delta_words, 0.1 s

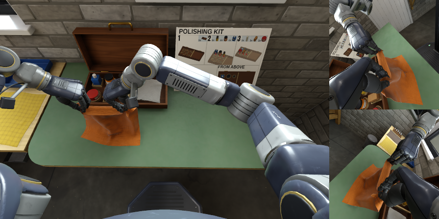R -156 487 300, 1 100 0, -100 1 7, 0, tips 15 33 123, 23 45 124, 6 43 124, -10 43 56, -22 42 51. L -297 488 300, 1 100 -1, -100 1 -7, 0, tips 15 -38 125, 23 -51 125, 7 -50 126, -10 -43 56, -22 -42 51. Base. Head 0 59. Camera 676, 0 86 52, 100 0 0

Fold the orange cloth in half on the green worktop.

R down 28 away 33 tipaway 0t505531486i495486493m498488491r500500501l501499501 L down 28 away 33 tipaway 0 open 1t504464483i497515493m497518489r500500499l501501500 B500500500
